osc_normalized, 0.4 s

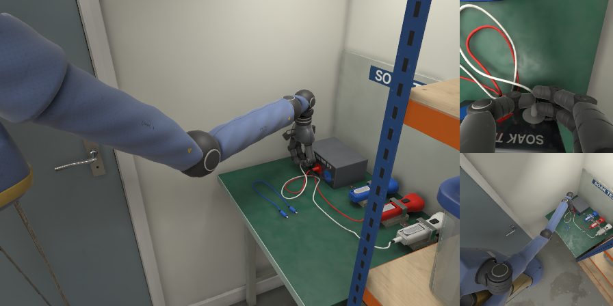R 1008 -385 33, 3 -2 -100, 58 81 0, 0, tips 0 -13 159, 15 3 160, -15 11 160. Base. Camera -77 -792 748, 71 49 -50, 54 -84 -5

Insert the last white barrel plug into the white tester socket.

[0.000, 0.000, 0.000, 0.000, 0.000, 0.000, 0.86, 0.000, -0.150, 0.080, 0.000, 0.175, 0.060, 0.000, 0.140, 0.054, 0.000, 0.000, 0.000]
